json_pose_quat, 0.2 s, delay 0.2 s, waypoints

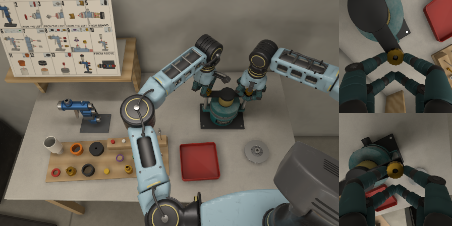R 535 -49 203, 0 0 -100, -39 -92 1, 22, tips 18 -19 130, 19 19 130, -19 6 126, -19 -4 126. L 562 116 204, 0 0 -100, -85 52 0, 22, tips 18 19 130, 19 -20 131, -19 -6 127, -19 4 126. Base. Camera -10 200 1032, 49 5 -87, 2 -100 -4
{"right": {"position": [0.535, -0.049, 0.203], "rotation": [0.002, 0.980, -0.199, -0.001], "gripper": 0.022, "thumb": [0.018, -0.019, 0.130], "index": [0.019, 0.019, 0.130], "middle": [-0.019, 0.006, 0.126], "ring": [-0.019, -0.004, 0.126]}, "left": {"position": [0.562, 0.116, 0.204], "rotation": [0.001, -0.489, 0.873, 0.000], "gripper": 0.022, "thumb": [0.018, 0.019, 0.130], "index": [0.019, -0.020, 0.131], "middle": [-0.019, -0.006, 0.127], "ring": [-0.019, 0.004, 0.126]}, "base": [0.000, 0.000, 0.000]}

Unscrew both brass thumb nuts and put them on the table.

{"right": {"position": [0.534, -0.059, 0.204], "rotation": [0.003, 0.998, 0.068, -0.001], "gripper": 0.008, "thumb": [0.018, 0.003, 0.121], "index": [0.019, -0.015, 0.113], "middle": [-0.019, -0.013, 0.116], "ring": [-0.019, 0.014, 0.115]}, "left": {"position": [0.552, 0.118, 0.204], "rotation": [0.001, -0.703, 0.711, 0.000], "gripper": 0.008, "thumb": [0.019, -0.004, 0.121], "index": [0.019, 0.014, 0.113], "middle": [-0.019, 0.014, 0.115], "ring": [-0.019, -0.016, 0.114]}}
